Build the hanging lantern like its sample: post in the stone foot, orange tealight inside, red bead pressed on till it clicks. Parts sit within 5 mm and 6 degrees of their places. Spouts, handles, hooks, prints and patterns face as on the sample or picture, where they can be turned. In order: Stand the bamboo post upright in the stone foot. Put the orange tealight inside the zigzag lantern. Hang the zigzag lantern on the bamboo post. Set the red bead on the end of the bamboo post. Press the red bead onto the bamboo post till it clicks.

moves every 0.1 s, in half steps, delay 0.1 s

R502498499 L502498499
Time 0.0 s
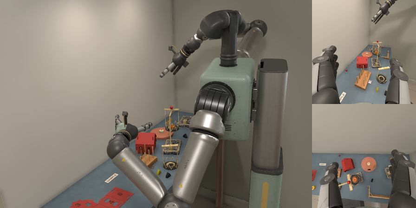C520 R514614679438574526544505590126t500425645i523574647m500574647r477574647e633555656 L470637560517507598598509483126t500576645i523426647m500426647r477426647e508659440

R502496499 L502496499
R502488496e498490501 L503488498e500490500
R502476496e498478501 L502478496e500478500
R503466498e498466501 L500468497e500466500
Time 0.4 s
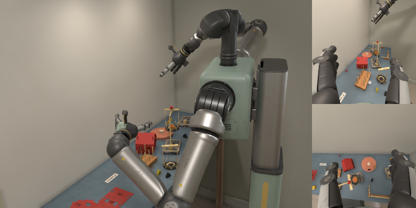C520 R514610679438574526544505590126t500425645i523574647m500574647r477574647e633553656 L470634560517507598598509483126t500576645i523426647m500426647r477426647e508657440

R502460499e498460501 L502460499e500460500
R502450499e498456501 L502450499e497456500
R500446497e497456500 L502448499e496456501
R500450497e498456501 L500452497e497458502
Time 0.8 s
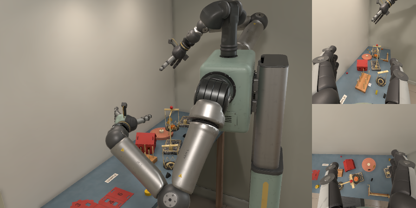C520 R514601679438574526544506590126t500425645i523574647m500574647r477574647e633543655 L470624560517507598598509483126t500576645i523426647m500426647r477426647e507648440

R503454498e498458501 L502454496e498458501
R503456498e500458500 L503454498e498458501
R502460499e498460501 L502458499e500460500
R502458499e498460501 L502458499e498460501
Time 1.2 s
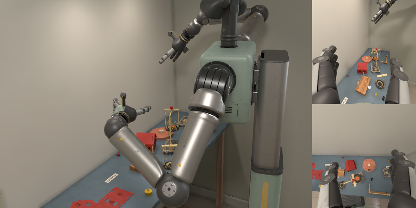C520 R514591679438574526544505590126t500425645i523574647m500574647r477574647e633534655 L470614560517507598598509483126t500576645i523426647m500426647r477426647e507639440

R502460499e498460501 L502460499e500460500
R503460498e498460501 L500462497e500460500
R502458496e498460501 L500460497e500460500
R502458496e498462501 L503460498e500460500
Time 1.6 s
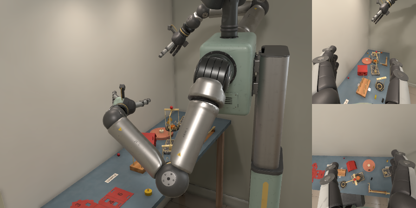C520 R514583679438574526544505590126t500425645i523574647m500574647r477574647e633525655 L469606560517507598598509483126t500576645i523426647m500426647r477426647e507630440

R502458499e498462501 L503458498e500460500
R502460499e498462501 L502460499e501460502
R502460499e498460501 L502460499e501460502
R502460496e498460501 L502460499e501460502
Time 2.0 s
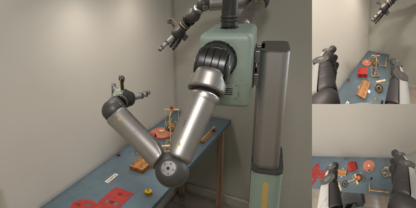C520 R514574679438574526544506590126t500425645i523574647m500574647r477574647e633517655 L470598560517507598598509483126t500576645i523426647m500426647r477426647e507621440

R503458498e498460501 L502458496e500460500
R503458498e498460501 L502458496e500460500
R503458498e498460501 L503460498e498460501
R500458497e498460501 L502458499e498460501
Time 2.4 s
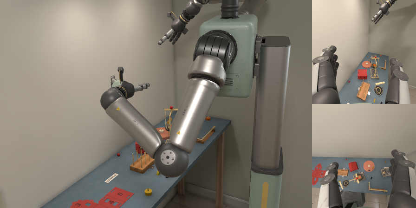C520 R514566679438574526544505590126t500425645i523574647m500574647r477574647e633508655 L470589560517507598598509483126t500576645i523426647m500426647r477426647e507613440

R500460497e497460502 L502460499e500460500
R502468499e498462504 L500468497e503462500
R503478498e498472504 L500478497e504468499
R502488496e500486503
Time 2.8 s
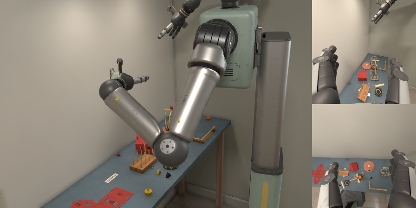C520 R514559679438574526544505590126t500425645i523574647m500574647r477574647e633500656 L469582560517507598598509483126t500576645i523426647m500426647r477426647e508604440

L503496498
hold
hold
hold
hold
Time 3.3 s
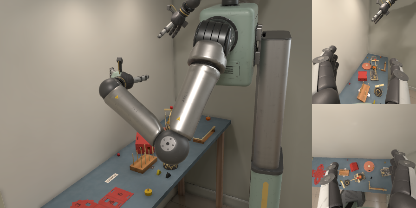C520 R514559679438574526544505590126t500425645i523574647m500574647r477574647e633500656 L469582560517507598598509483126t500576645i523426647m500426647r477426647e508604440

R499502496
R492512489497496500500
R483524480492494499500
R475536474487492500500
R468550464484490499500e468520534
